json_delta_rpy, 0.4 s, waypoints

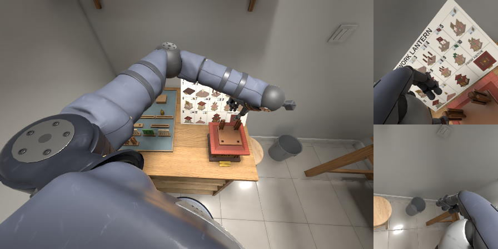R 530 -291 531, 0 0 -100, 100 0 0, 96, tips 15 -12 123, 21 106 124, 4 106 125, -13 107 122, -28 104 102. L 542 88 288, -13 17 -98, -83 -56 1, 36, tips 14 -21 125, 24 -72 125, 6 -72 126, -10 -40 66, -21 -40 59. Base. Head 35 56. Camera 109 39 767, 46 32 -83, 58 -82 0

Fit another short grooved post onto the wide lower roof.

{"right": {"position": {"x": -0.3, "y": 1.0, "z": 0.0}, "rotation": {"roll": -0.1, "pitch": 0.0, "yaw": 0.0}, "thumb": {"thumb_x": 0.0, "thumb_y": 0.1, "thumb_z": 0.0}}, "left": {"position": {"x": -84.8, "y": 116.0, "z": -31.7}, "rotation": {"roll": 1.8, "pitch": 1.1, "yaw": -0.1}, "thumb": {"thumb_x": 0.1, "thumb_y": 0.3, "thumb_z": 0.0}, "index": {"index_x": 0.0, "index_y": -0.1, "index_z": 0.0}, "middle": {"middle_x": 0.0, "middle_y": -0.2, "middle_z": 0.1}, "ring": {"ring_x": 0.0, "ring_y": 0.2, "ring_z": -0.1}, "little": {"little_x": -0.4, "little_y": 1.0, "little_z": 0.5}}, "head": {"pan": -0.1, "tilt": 0.0}}
